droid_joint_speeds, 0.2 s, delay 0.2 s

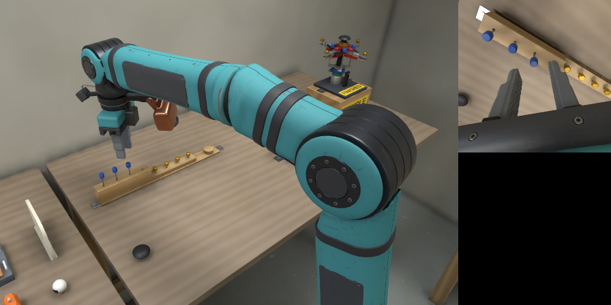R joints -8 6 91 0 83 145, 712 88 978, 0 0 -100, 68 -73 0, 34. Camera 0 378 1499, 60 -54 -59, -66 -76 2

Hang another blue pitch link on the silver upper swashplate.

[0.00, 0.00, 0.06, 0.00, -0.06, 0.00, 0.69]
